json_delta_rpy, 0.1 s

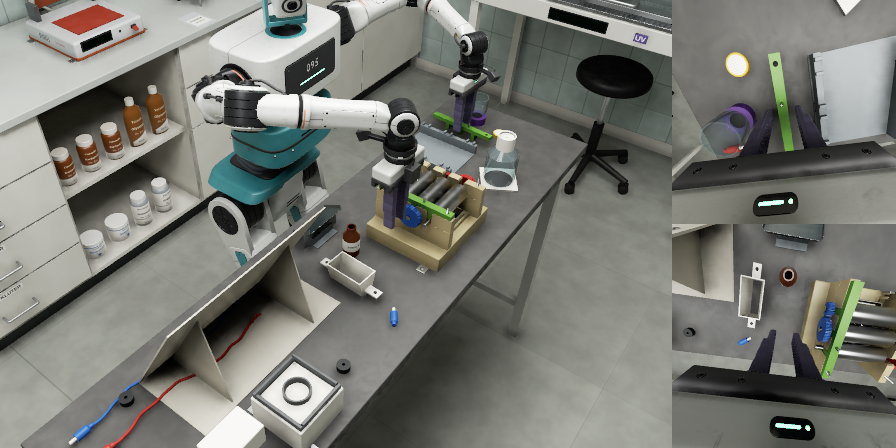R 520 -199 168, 0 0 -100, 5 100 0, 30. L 389 420 36, 0 0 -100, -11 -99 0, 42. Base. Camera 1046 -1166 1122, -43 61 -66, 82 58 0

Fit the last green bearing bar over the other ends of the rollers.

{"left": {"position": {"x": 0.3, "y": -0.1, "z": -0.7}}}
